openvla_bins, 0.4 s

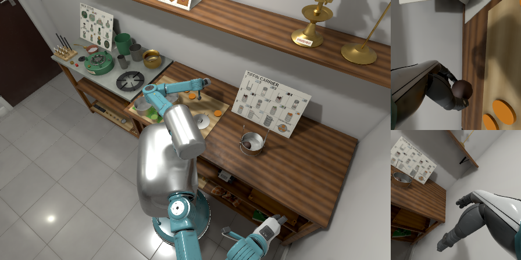R 252 347 813, 26 41 87, 77 -63 7, 96, tips 15 -12 123, 21 106 124, 4 106 125. L 46 -314 1628, -29 -3 96, -86 44 -25, 32, tips 15 -12 124, 15 -75 125, 6 -44 72. Base. Camera 1296, -5 -56 -83

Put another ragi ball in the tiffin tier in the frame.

128 128 128 128 128 128 255 128 128 128 128 128 128 128 128 128 164 148 110 130 161 176 44 128 128 128 128 128 128 128 128 128 128 128 128
